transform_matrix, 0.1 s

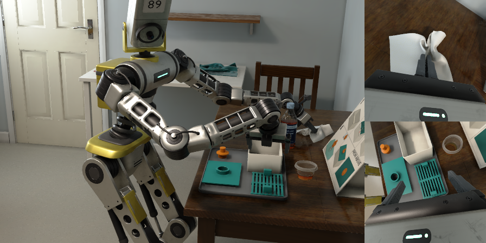R 519 -7 162, -11 60 -79, 98 18 0, 110. L 557 643 25, 56 43 -71, 61 -79 0, 3. Base. Camera 886 -1437 736, -41 85 -32, 90 44 1
right matrix: -0.138 0.985 -0.108 0.519 0.778 0.175 0.604 -0.007 0.613 -0.001 -0.790 0.162; gripper: 0.110
left matrix: 0.557 0.613 0.559 0.557 0.433 -0.790 0.435 0.643 0.708 0.000 -0.706 0.025; gripper: 0.003
base: 0.000 0.000 0.000

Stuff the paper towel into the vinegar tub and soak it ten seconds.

left gripper: 0.043
